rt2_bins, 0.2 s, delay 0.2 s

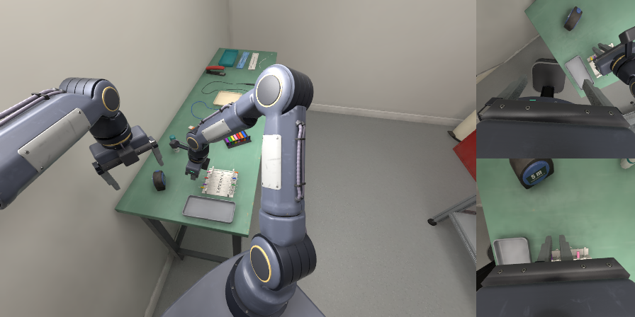R 497 -221 896, 20 17 -97, 64 -77 0, 14. L 442 -55 1114, 0 0 -100, 0 -100 0, 110. Camera 32 -52 1536, 49 -42 -76, -65 -76 0

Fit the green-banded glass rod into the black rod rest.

0 126 127 119 128 128 130 223 128 128 128 128 128 128 0
